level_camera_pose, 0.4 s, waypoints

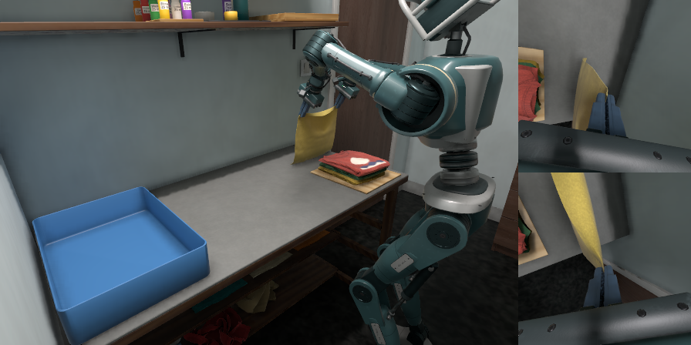R 369 313 1518, -28 88 38, -55 -47 69, 2. L 178 312 1358, -28 87 39, -55 -48 68, 2. Base. Camera 570, -1 40 92, 100 4 0
R592578630472588538445453569002 L545578589472587539445452568002 B500500500

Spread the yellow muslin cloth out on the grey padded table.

R592569630469585542447448567000 L545569590468584543448446566000
